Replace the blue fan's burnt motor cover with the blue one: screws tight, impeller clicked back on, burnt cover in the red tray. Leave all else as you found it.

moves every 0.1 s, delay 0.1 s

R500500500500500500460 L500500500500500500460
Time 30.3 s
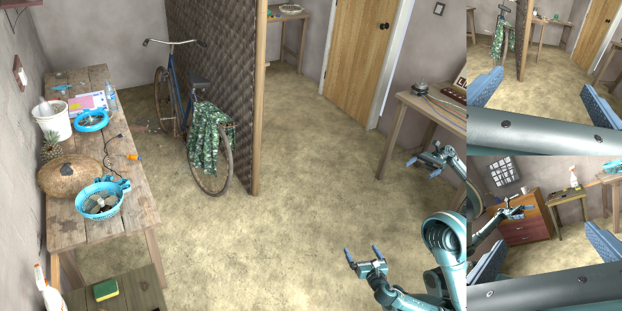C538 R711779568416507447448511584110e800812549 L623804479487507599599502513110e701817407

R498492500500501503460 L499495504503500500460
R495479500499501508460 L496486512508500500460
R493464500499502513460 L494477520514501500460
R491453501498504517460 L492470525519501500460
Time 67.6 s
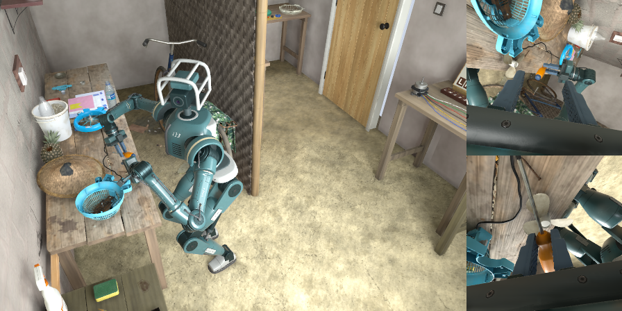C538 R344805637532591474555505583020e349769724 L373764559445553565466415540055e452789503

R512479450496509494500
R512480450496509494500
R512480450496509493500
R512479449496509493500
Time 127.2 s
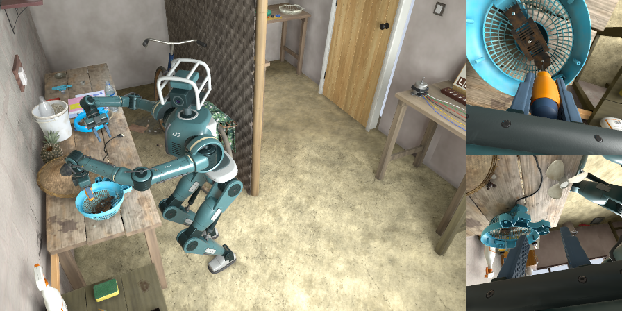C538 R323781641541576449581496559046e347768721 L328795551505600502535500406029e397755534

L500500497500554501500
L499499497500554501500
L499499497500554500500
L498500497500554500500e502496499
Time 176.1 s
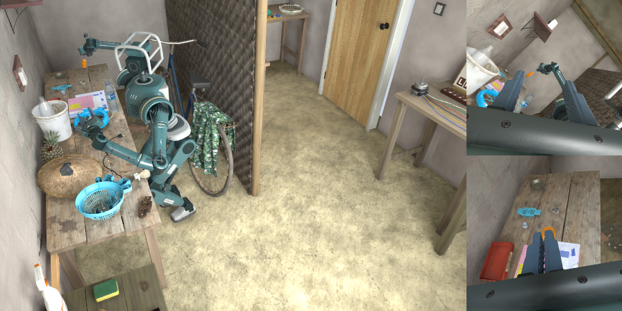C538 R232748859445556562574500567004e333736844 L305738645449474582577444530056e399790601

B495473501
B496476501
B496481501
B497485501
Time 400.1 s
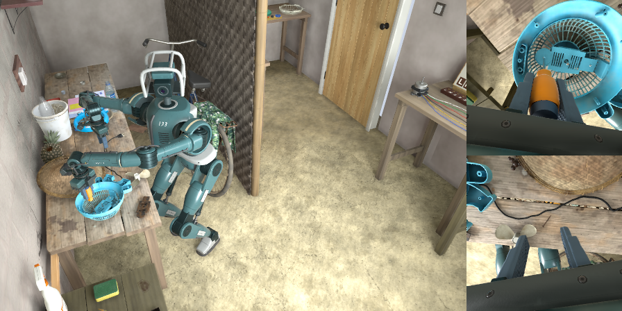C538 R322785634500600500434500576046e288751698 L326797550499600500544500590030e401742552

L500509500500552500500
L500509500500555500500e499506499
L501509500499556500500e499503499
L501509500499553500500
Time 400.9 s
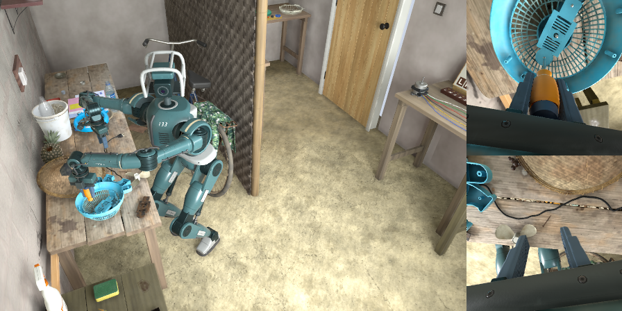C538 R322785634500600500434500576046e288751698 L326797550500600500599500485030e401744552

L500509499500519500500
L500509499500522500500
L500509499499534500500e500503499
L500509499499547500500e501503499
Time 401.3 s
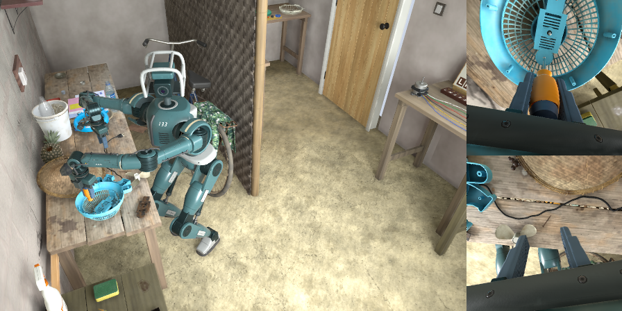C538 R322785634500600500434500576046e288751697 L326797550500600500590500456030e401745551

L500509499499554500500e501503499
L500509499500553500500
L500509499500541500500
L500509499500528500500
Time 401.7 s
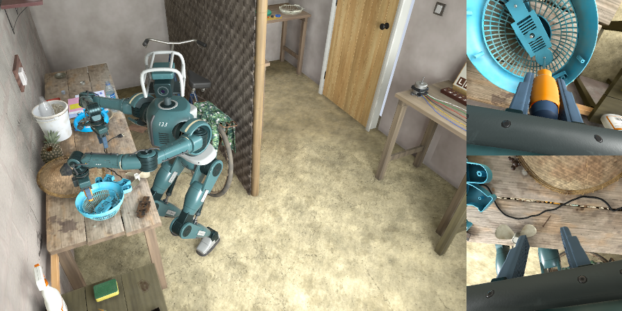C538 R322785634500600500434500576046e288751697 L326797550500600500539500408030e401745551

L500509500500521501500
L500509500500520501500
L500509499500520500500
L500509499500522500500
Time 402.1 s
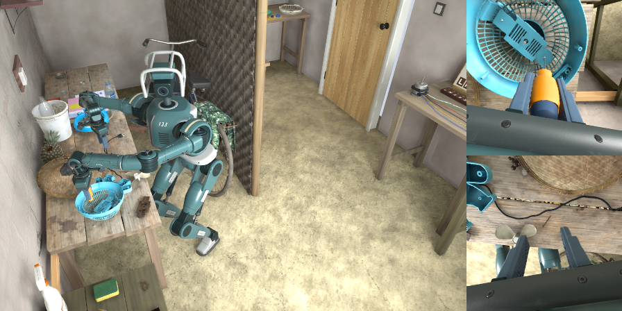C538 R322785634500600500434500576046e288751697 L326797550500600500506500400030e401746551

L500509499500534500500e500503499
L500509499500547501500e500503498
L500509499500554501500e500504498
L500509500499553501500
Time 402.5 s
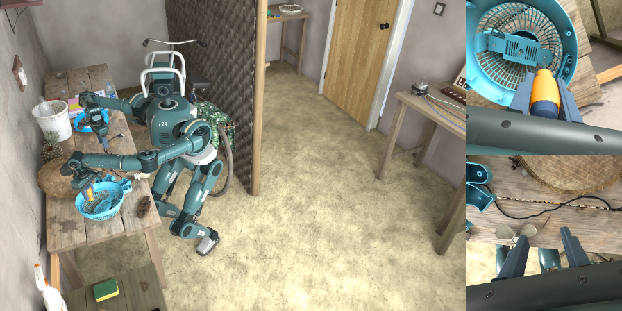C538 R322785634500600500434500576046e288751697 L326797550500600500457500410030e401746551

L499509500499541500500
L499509500500527500500
L499509499501521500500
L500509499501520500500
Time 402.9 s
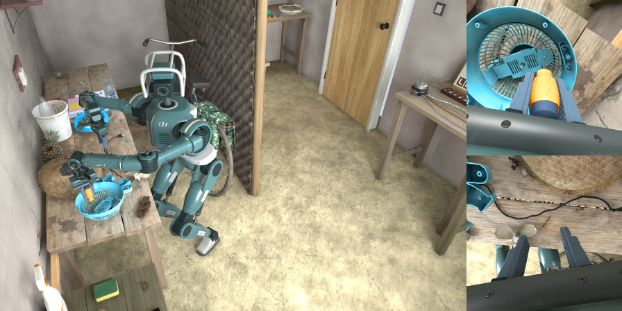C538 R322785634500600500434500576046e288751697 L326797550500600499418499443030e401747551

L500509500500519500500
L500509500500521501500
L500509500500534501500e500502498
L499509500500548500500e499503500
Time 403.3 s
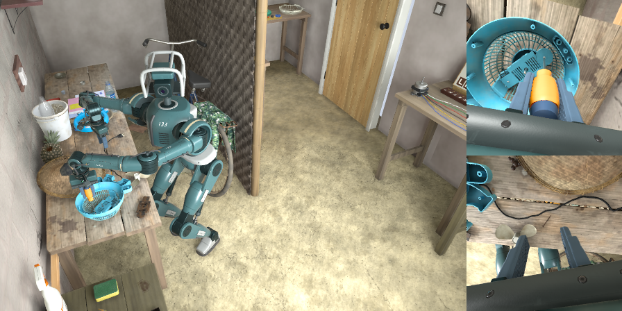C538 R322785634500600500434500576046e288751697 L326797550499600500402499478030e402748550

L499509500500554500500e498504500
L500509500500555500500e499505499
L500509500501556501500e501506498
L500509500501554500500e501507499
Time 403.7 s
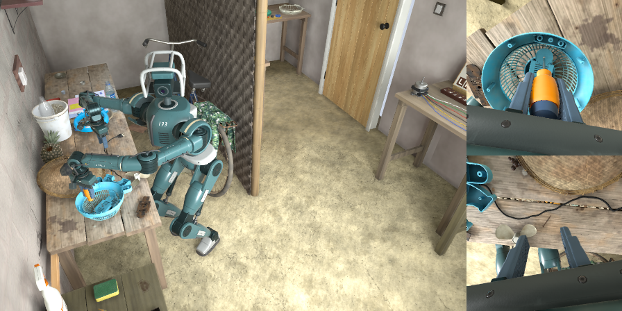C538 R322785634500600500434500576046e288751697 L326797550499600499410500545030e401748551

L500509500500541500500e500506499
L500509500500527500500e500505499
L500509500501521500500e500505499
L500509500501520499500e501505500
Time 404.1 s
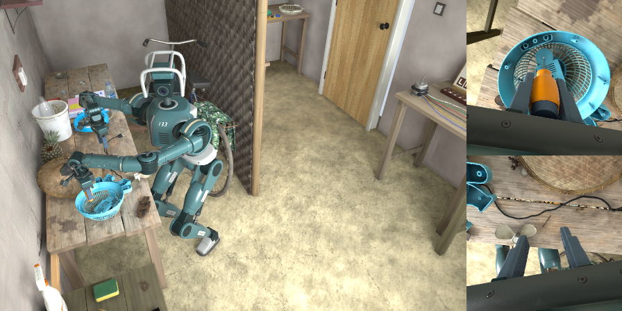C538 R322785634500600500434500576046e288751698 L326797550499600500445500583030e401748550

L500509501500519499500e501505500
L500509500500518500500e500504499
L500507500501512500500
L500504500
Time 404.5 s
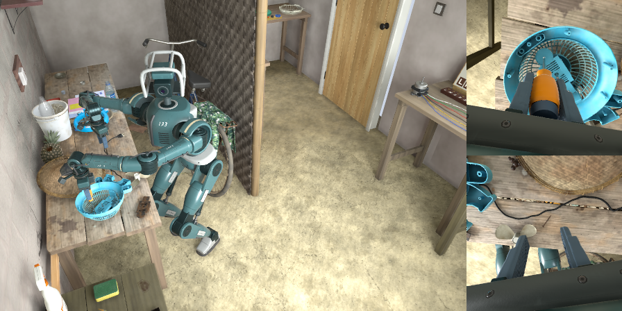C538 R322785634500600500434500576046e288751698 L326797550499600500467500594030e401749551

L500500500
L499496500500498499500
L499495500500479499500
L500496500500458500500
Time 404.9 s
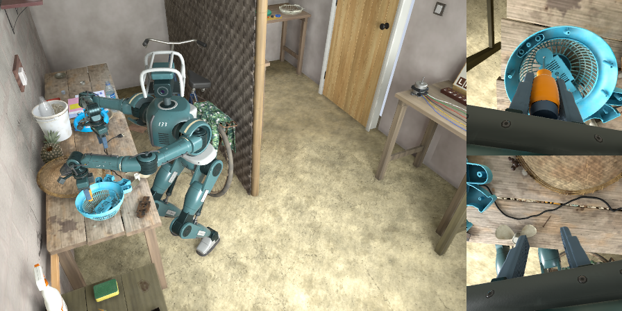C538 R321785634500600500434500576046e288751697 L325796550500600500457500590030e400748551

L501499500500448500500e503497498
L501500500500446499500
L500500500501446499500
L500501500501446500500e502498499
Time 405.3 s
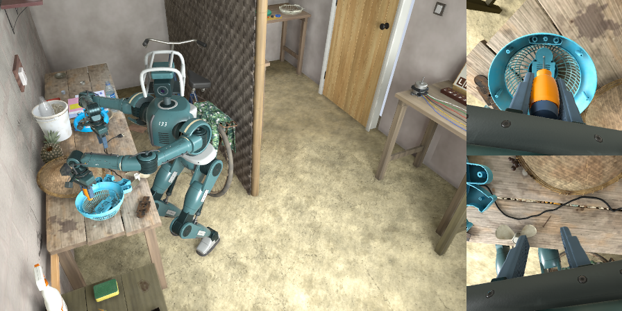C538 R321785634500600500434500576046e288751698 L326796550500600500406500534030e401748551

L501500500500446500500
L501499500500446499500
L500500500501446499500
L500501500500446499500e500498501
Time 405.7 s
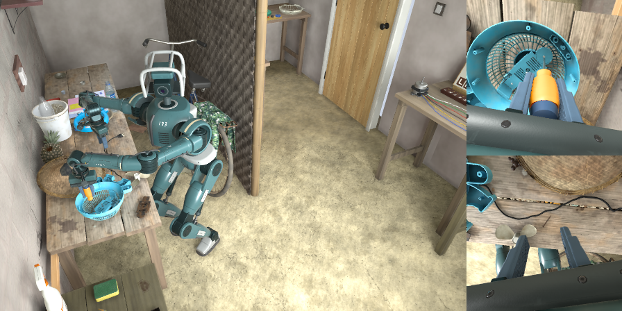C538 R321785634500600500434500576046e288751698 L326796550499600500406500465030e401747551

L500500500500446499500
L500499501500446500500e499494501
L500500501501446500500
L500500500501446499500
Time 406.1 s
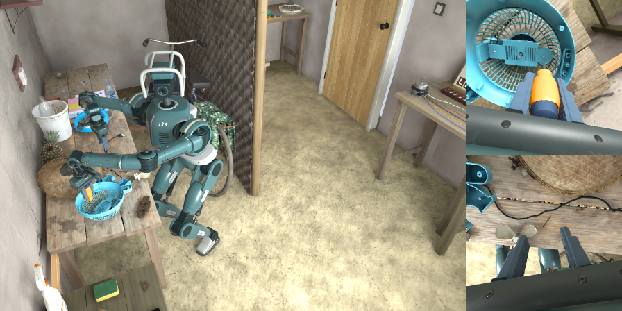C538 R321785634500600500434500576046e288751698 L326796550500600499459499409030e401746551

L500500500501446499500
L500500500500446499500e499497501
L500500500500446500500
L499500500500446500500
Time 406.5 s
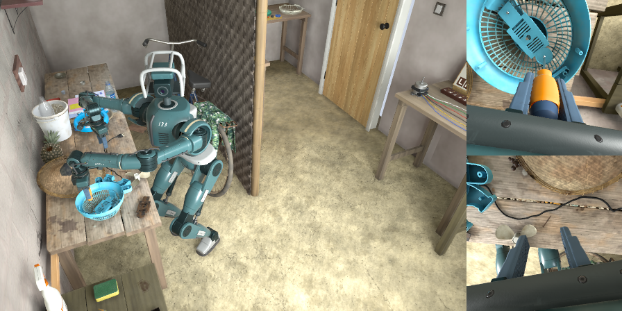C538 R321785634500600500434500576046e288751697 L326796550500600500537500407030e401745551

L499500500500446499500e499495503
L500500501500446499500
L500499501500446500500
L500500500501446500500
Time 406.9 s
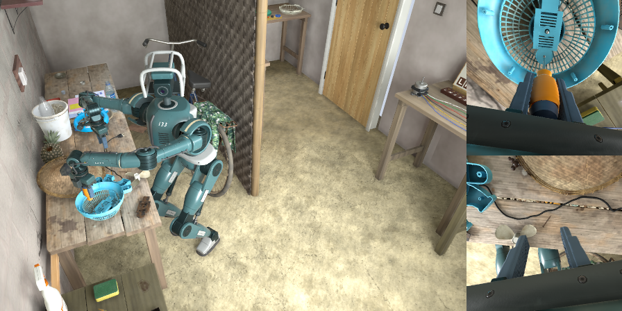C538 R321785634500600500434500576046e288751698 L326796550501600499593499462030e401743552

L500500499501446500500e499498500
L499500500500446499500
L499499500500446499500
L500500500500446500500e499494501
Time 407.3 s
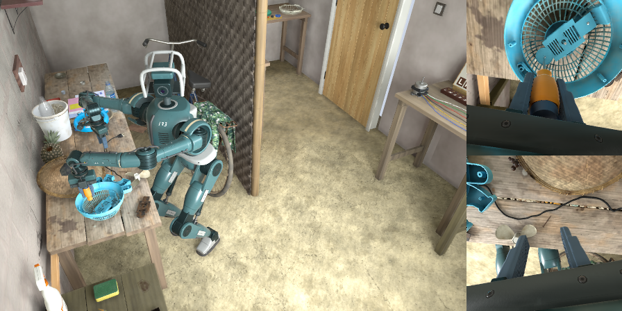C538 R321785634500600500434500576046e288751698 L325796550501600500587499549030e400743552

L501500499500446500500
L500499500500449500500
L500500500501468500500
L500500500
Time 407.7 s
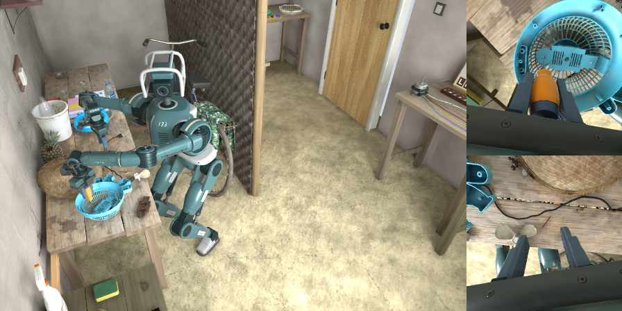C538 R321785634500600500434500576046e288751698 L325796550500600500540500592030e401741552

L500500500500498500500
hold
hold
L501501500
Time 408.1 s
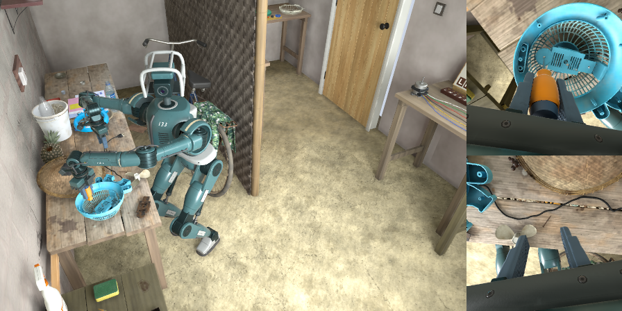C538 R321785634500600500434500576046e288751698 L325796550500600500536500593030e401741552

L501503500
L501505500
L501506501
L501506501
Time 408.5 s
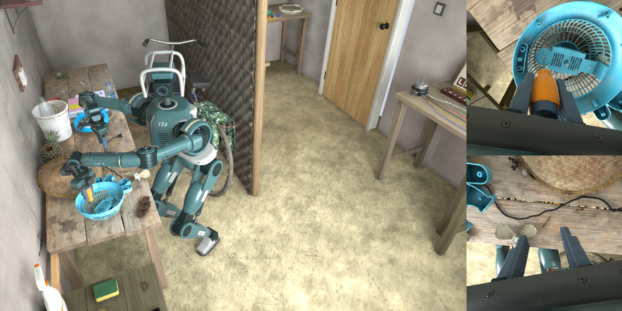C538 R321785634500600500434500576046e288751698 L326797550500600500536500593030e401742552

L501508500500504499500
L501508500500522499500
L501509500500543500500e499503499
L501509500500553500500
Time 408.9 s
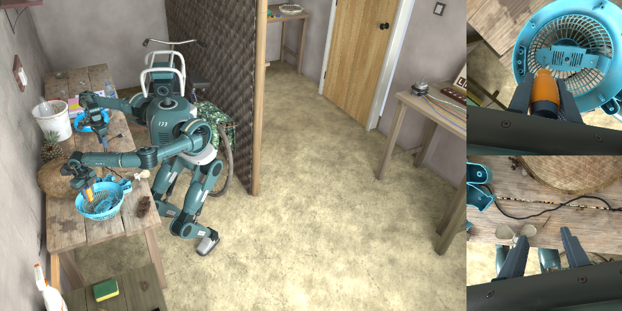C538 R322785634500600500434500576046e288751698 L326797550499600500563500578030e401742552

L501509500500555499500
L500509500500556499500
L501509500500553499500
L501509500500541500500e499503499
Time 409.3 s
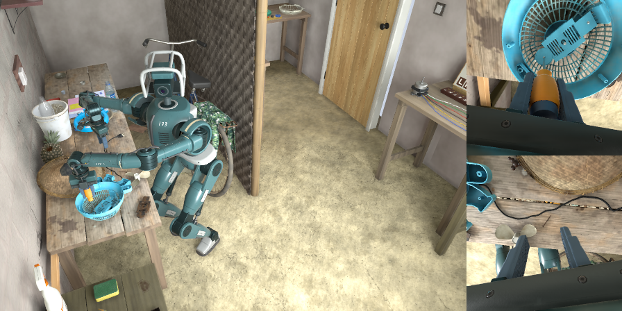C538 R322785634500600500434500576046e288751698 L326797550500600500598500520030e401744551

L501509499500528500500
L501509499500521499500
L500509500500520499500
L500509500500520499500
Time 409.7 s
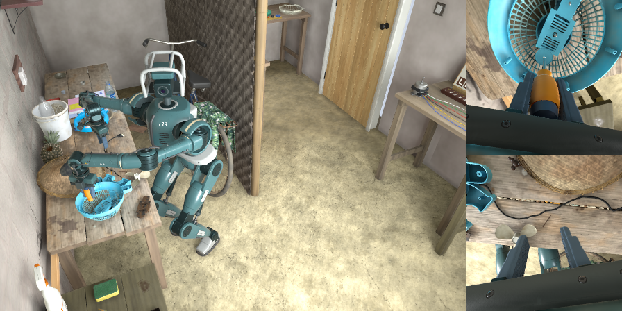C538 R322785634500600500434500576046e288751698 L326797550500600500598500481030e402744551

L501509500500522499500
L501509499500534500500
L501509499500545500500
L500509499500539500500e501503499
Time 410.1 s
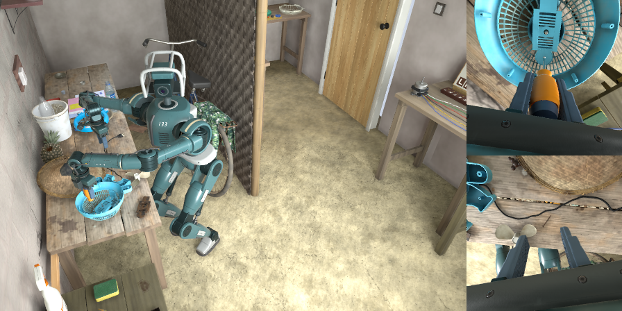C538 R322785634500600500434500576046e288751697 L326797550499600500582500443030e401745551

L500509500499527499500
L500509500499521499500
L500509499500520500500
L501509499500520500500
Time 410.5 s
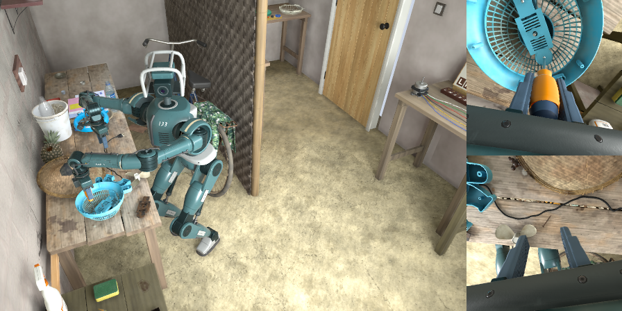C538 R322785634500600500434500576046e288751698 L326797550500600499554499416030e401745551

L500509499500522500500
L500509499500534500500
L500509499500547500500e500504499
L500509500499554500500e501503499
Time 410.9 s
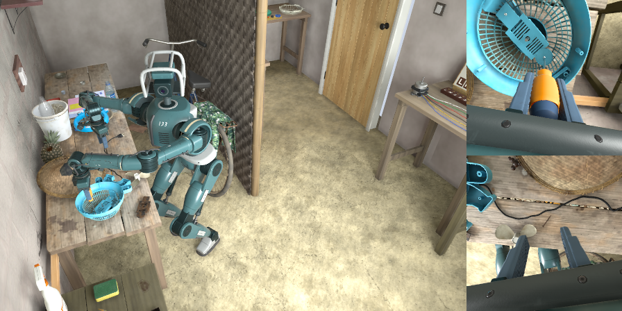C538 R322785634500600500434500576046e288751698 L326797550499600500516500401030e401746551

L500509500499555500500e500505499
L500509499500556500500e500506499
L500509499500556500500e500506499
L500509500500556500500e501506499
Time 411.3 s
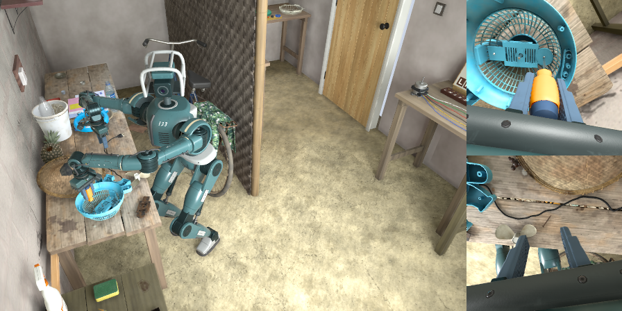C538 R322785634500600500434500576046e288751698 L326797550499600500441500419030e402746551

L500509500500554500500e501506499
L500509500500541500500
L500509500500527500500
L500509500500521500500
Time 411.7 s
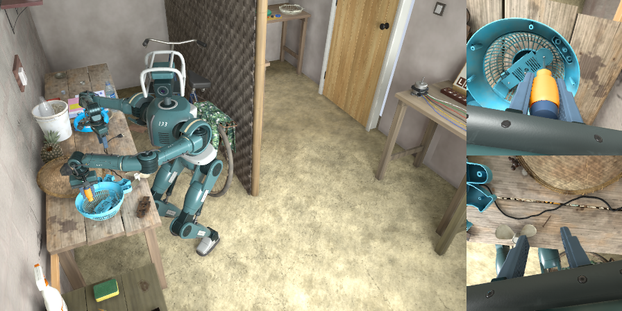C538 R322785634500600500434500576046e288751698 L326797550499600500403499475030e401747550

L500509500500520500500
L500509500500519500500
L500509500501522500500
L500509500501534500500
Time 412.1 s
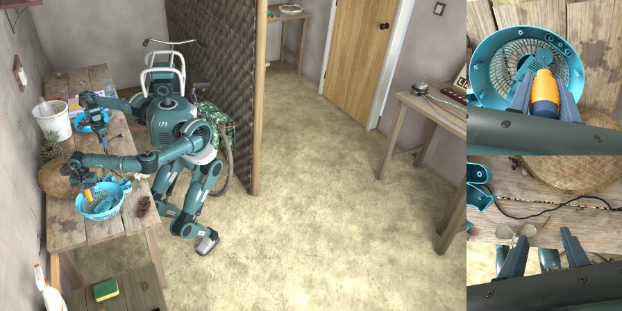C538 R322785634500600500434500576046e288751698 L326797550499600499400499499030e402748550

L500509500500547500500e499502500
L500509500500554500500
L500509500500556500500
L500509500500556500500
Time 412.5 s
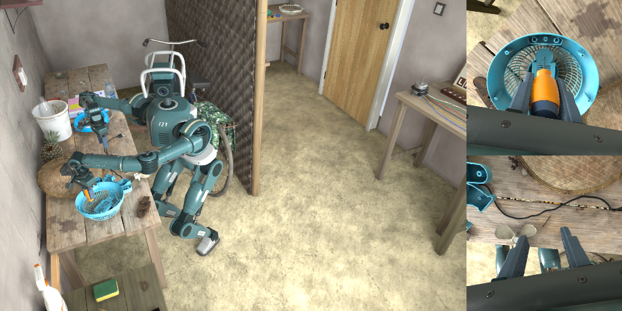C538 R322785634500600500434500576046e288752697 L326797550499600500421499561030e401748550

L500509501500552500500e499503500
L500508500500534500500e501502499
L500507500500514499500
hold
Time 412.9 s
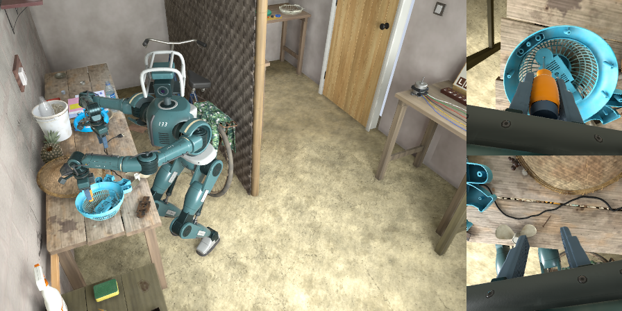C538 R322785634500600500434500576046e288751697 L326797550499600500468500595030e401748550

L500505500
hold
L500503500
L500499500
L500496500500498500500
L500495500500479500500
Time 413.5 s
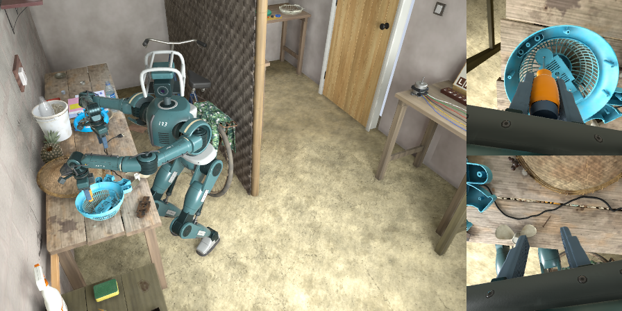C538 R321785634500600500434500576046e288751698 L326797550500600500469500595030e401748551

L500497500501458500500
L500499500501448499500e499497501
L500500499500446499500
L500499500500446499500
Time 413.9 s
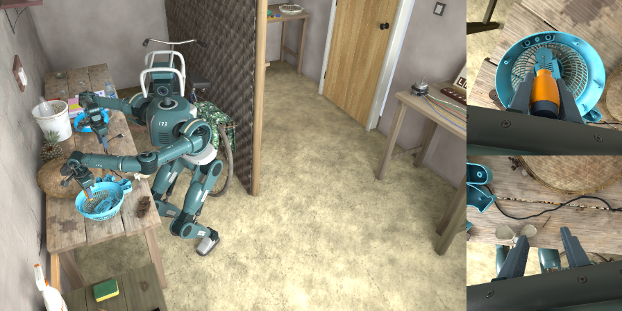C538 R321785634500600500434500576046e288751698 L326796550500600501420500560030e401747551

L500500500500446500500e502498499
L500501500500446500500
L500500500500446499500
L501500500501446499500e499496501
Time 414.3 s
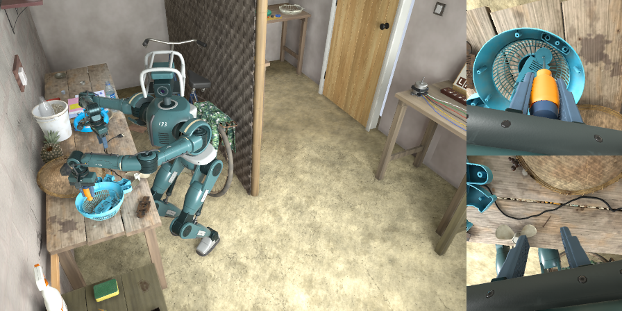C538 R321785634500600500434500576046e288751697 L326796550499600500400499495030e401747551

L500500500501446500500
L500500500500446500500
L500500500500446499500
L500500500501446499500e499497501
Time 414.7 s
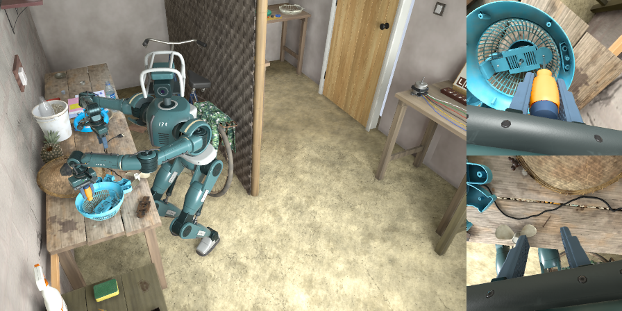C538 R321785634500600500434500576046e288751697 L326796550499600499442499419030e401746551

L500499500501446500500
L500499500500445500500
L500501500500446499500e501498501
L500501501501446499500
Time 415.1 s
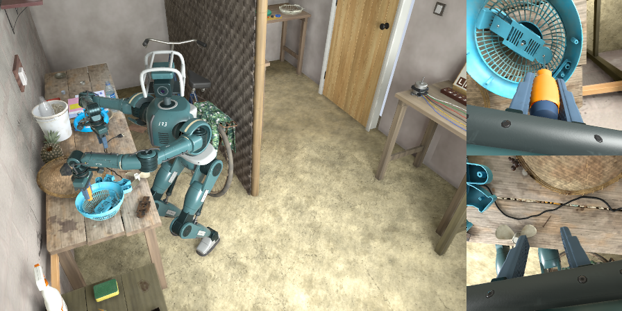C538 R321785634500600500434500576046e288751698 L326796550500600499518499402030e401745551

L500499501500446499500
L500499501500446499500e500496502
L500500500500446500500
L500500500500446500500
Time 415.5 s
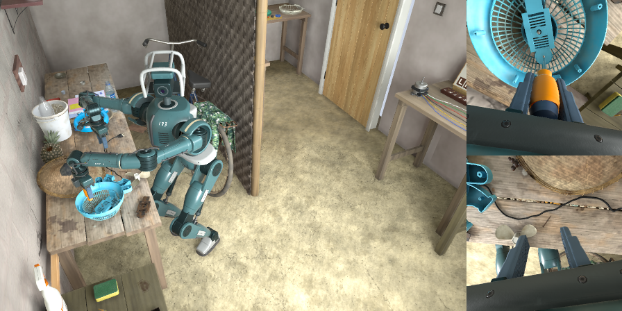C538 R321785634500600500434500576046e288751698 L326796550501600499577499437030e401744552

L500500500501446500500e499495501
L500500500501446500500
L500499500500446499500
L500500500500446499500
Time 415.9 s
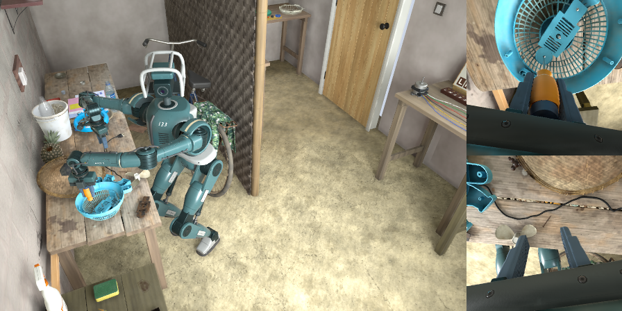C538 R321785634500600500434500576046e288751697 L326796550500600500598500521030e401742552

L500500500500446500500e500496500
L500500500500446500500
L500499500500450500500
L500500500500468500500
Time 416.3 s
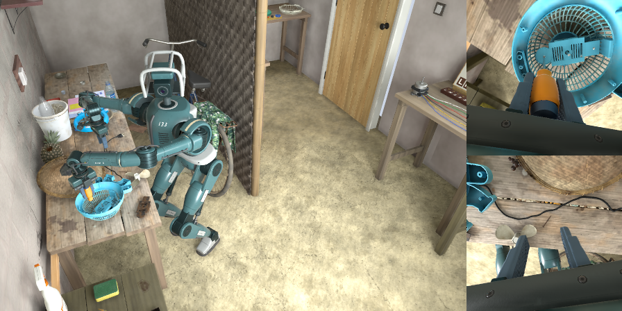C538 R321785634500600500434500576046e288751697 L326796550500600500554500584030e401741552

L500500500500488500500
hold
hold
L500502500
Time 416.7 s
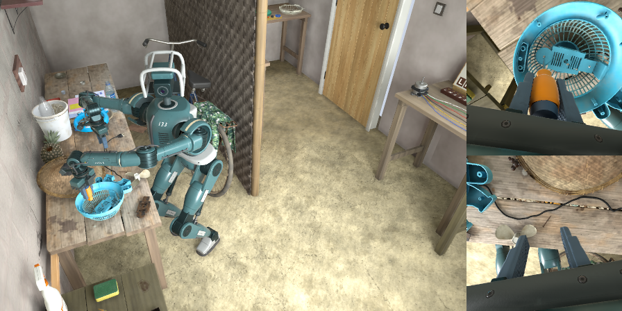C538 R321785634500600500434500576046e288751698 L326796550500600500537500593030e401741552

L500504501
L500505501
L500505500e498498501
L501506500
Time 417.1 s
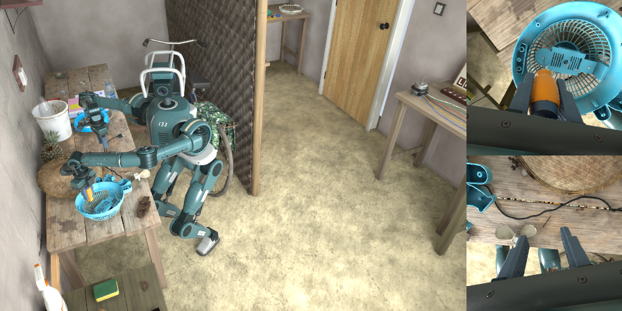C538 R322785634500600500434500576046e288751698 L326798550500600500537500593030e401741552

L501508500500503500500
L501509500500522499500
L500509500500543499500
L501509500500553500500
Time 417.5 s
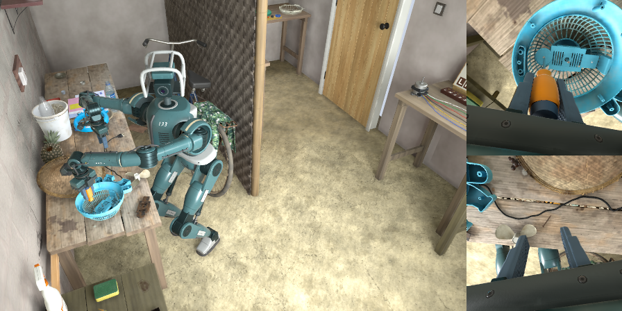C538 R322785634500600500434500576046e288751698 L326798550500600500555500583030e401741552

L501509500500555500500e500506498
L501509500500556500500e500506498
L500509500500553499500e499506500
L500509500500541499500
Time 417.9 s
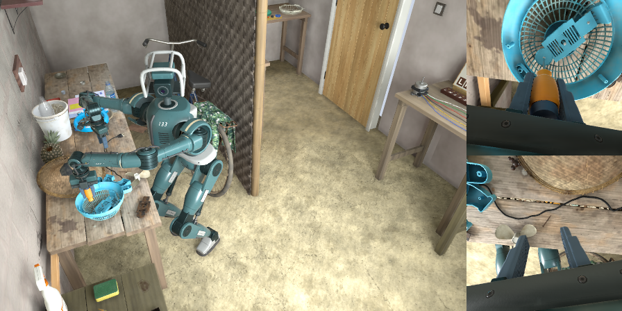C538 R322785634500600500434500576046e288751698 L326798550500600499598501520030e401743551

L501509500500528499500
L501509500500521500500
L501509499500520500500
L500509499500520499500
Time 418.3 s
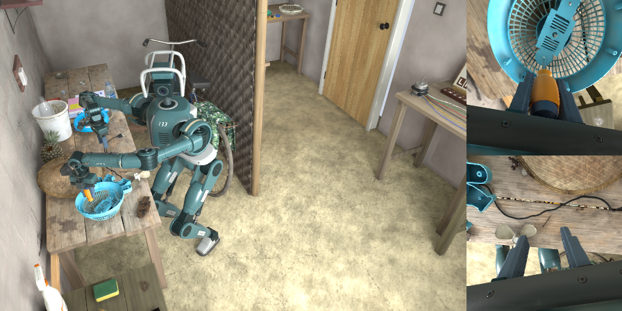C538 R322785634500600500434500576046e288751698 L326798550500600499598500481030e401744551

L500509499500522499500
L500509499500534500500e500503499
L501509499500545500500e501504498
L500509499500539500500e502506498
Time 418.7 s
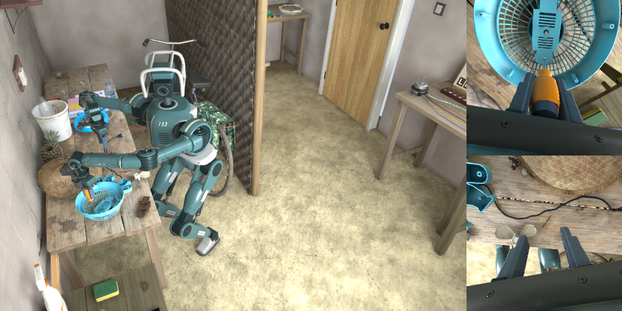C538 R322785634500600500434500576046e288751698 L326798550500600500582500443030e401744551

L500509500500527500500e499504499
L500509500500521500500
L500509500500520500500
L500509499500520500500
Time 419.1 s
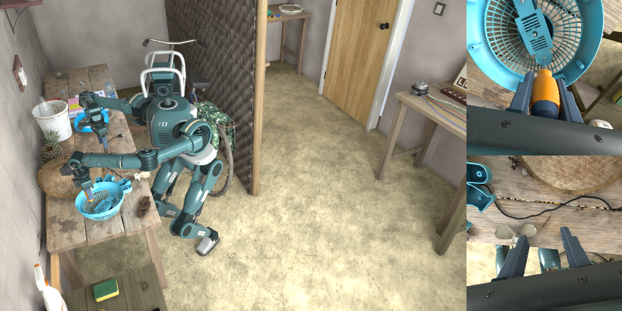C538 R322785634500600500434500576046e288751698 L326798550500600499554500416030e402744551

L500509499500522500500
L500509499500534500500
L500509499500547500500
L500509499500554500500e499504499
